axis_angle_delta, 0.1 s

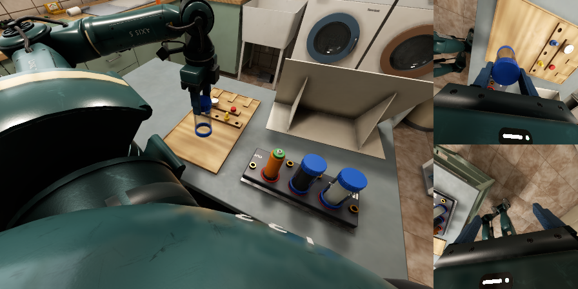R 327 -336 294, 1 -1 -100, -38 -92 1, 110. L 320 406 205, -1 1 -100, 88 47 0, 53. Base. Head 50 49. Camera 80 59 518, 42 50 -76, 76 -65 0

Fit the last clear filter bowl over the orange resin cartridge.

right position: 0.0 0.0 0.0
left position: 1.7 -3.2 1.3; rotation: -0.01 -0.03 1.00 21.1; gripper: 4.4
head: -0.2 0.0
